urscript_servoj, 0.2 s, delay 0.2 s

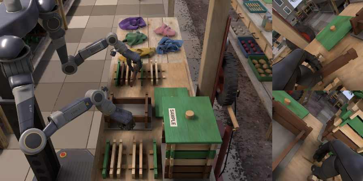R joints 65 49 -103 107 19 -65 51, 478 -182 107, 3 0 -100, 100 2 3, 15, tips 15 32 125, 24 62 125, 7 62 125, -10 40 65, -21 39 60. L joints 36 12 -20 101 21 -74 -23, 503 277 120, 8 0 -100, -98 16 -8, 8, tips 15 -36 125, 24 -59 125, 7 -59 125, -10 -40 60, -21 -40 54. Torso joints 721. Base. Camera 597 -1029 1025, -5 77 -63, 100 4 -3
servoj([1.1267, 0.8567, -1.7890, 1.8640, 0.3255, -1.1422, 0.8920]) # right
rq_move(215) # right
set_thumb([0.015, 0.032, 0.125]) # right
set_index([0.024, 0.062, 0.125]) # right
set_middle([0.007, 0.062, 0.125]) # right
set_ring([-0.010, 0.040, 0.065]) # right
set_little([-0.021, 0.039, 0.060]) # right
servoj([0.6369, 0.2178, -0.3523, 1.7598, 0.3604, -1.2866, -0.4094]) # left
rq_move(234) # left
set_thumb([0.015, -0.036, 0.125]) # left
set_index([0.024, -0.059, 0.125]) # left
set_middle([0.007, -0.059, 0.125]) # left
set_ring([-0.010, -0.040, 0.060]) # left
set_little([-0.021, -0.040, 0.054]) # left
set_torso([0.721])
set_base([0.000, 0.000, 0.0000])

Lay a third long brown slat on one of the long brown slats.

servoj([1.1795, 0.9567, -1.7508, 1.6303, 0.5265, -0.8977, 0.6916]) # right
rq_move(216) # right
set_thumb([0.015, 0.031, 0.125]) # right
servoj([0.5645, 0.2791, -0.4226, 1.8004, 0.4837, -1.4167, -0.5028]) # left
rq_move(255) # left
set_thumb([0.016, -0.044, 0.122]) # left
set_index([0.023, -0.054, 0.124]) # left
set_middle([0.006, -0.054, 0.123]) # left
set_ring([-0.011, -0.042, 0.057]) # left
set_little([-0.021, -0.042, 0.051]) # left
set_base([0.000, 0.000, 0.0002])
